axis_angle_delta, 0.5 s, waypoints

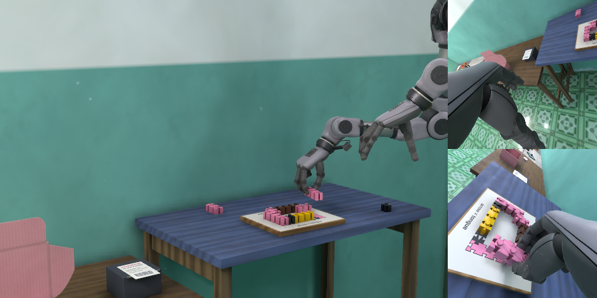R 461 -280 92, 0 -1 -100, 96 29 0, 18, tips 14 29 124, 22 63 125, 5 63 125, -12 42 56, -28 39 51. L 393 287 310, 2 2 -100, -95 32 -1, 96, tips 15 12 123, 26 -105 124, 5 -106 125, -16 -106 122, -40 -102 103. Base. Camera 919 1837 611, -8 -98 -18, -100 8 -1

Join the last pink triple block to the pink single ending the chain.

right position: 0.2 3.4 -2.0; rotation: 0.05 0.00 1.00 12.0; gripper: 0.4; thumb: 0.6 3.5 -1.5; index: -0.2 -2.0 -0.8; middle: 0.0 -1.5 -0.8; ring: 0.0 0.0 0.1; little: 0.0 0.0 0.0
left position: 0.0 0.0 0.0; rotation: -0.97 -0.19 -0.17 0.1
base: 0.0 0.0 0.0
